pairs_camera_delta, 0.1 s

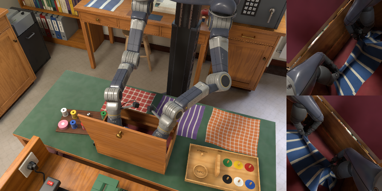R -115 220 1150, 2 67 74, 0 74 -67, 0, tips 19 45 121, 25 56 126, 4 41 122, -13 48 122, -28 49 109. L 44 261 1111, 2 66 75, 64 -58 50, 0, tips 17 -35 123, 22 -46 124, 6 -45 124, -13 -48 122, -28 -49 109. Base. Camera 1040, -2 -67 -75

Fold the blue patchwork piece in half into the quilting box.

R: position x=+0 y=+0 z=+0 grip=+12 thumb thumb_x=-3 thumb_y=-18 thumb_z=+3 index index_x=-3 index_y=+11 index_z=-1 middle middle_x=-1 middle_y=+25 middle_z=+4 ring ring_x=-1 ring_y=+16 ring_z=+0 little little_x=-1 little_y=+21 little_z=+1 | L: position x=+0 y=+0 z=+0 rotation rx=+0.0 ry=+0.1 rz=+0.0 grip=+14 thumb thumb_x=-1 thumb_y=+8 thumb_z=+1 index index_x=-1 index_y=-20 index_z=+2 middle middle_x=-2 middle_y=-25 middle_z=+3 ring ring_x=-1 ring_y=-19 ring_z=+0 little little_x=+0 little_y=-21 little_z=+0 | base forward=+0 left=+0 turn_left=+0.0
